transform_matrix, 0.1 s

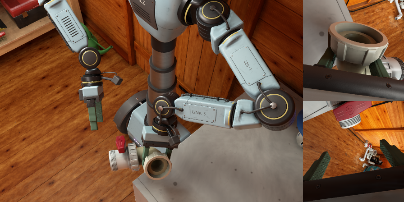R 435 165 168, 41 61 -68, 42 54 73, 106. L 365 373 100, 50 31 -81, 76 -60 24, 59. Camera 614 665 1027, -35 -43 -83, -77 64 -1
right matrix: -0.811 0.418 0.408 0.435 0.584 0.539 0.607 0.165 0.034 0.731 -0.682 0.168; gripper: 0.106
left matrix: 0.411 0.763 0.499 0.365 0.740 -0.599 0.307 0.373 0.533 0.243 -0.810 0.100; gripper: 0.059

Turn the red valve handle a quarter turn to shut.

right matrix: -0.807 0.423 0.412 0.436 0.589 0.536 0.604 0.165 0.034 0.731 -0.682 0.168
left matrix: 0.345 0.821 0.456 0.326 0.838 -0.488 0.245 0.398 0.424 0.297 -0.856 0.098; gripper: 0.049
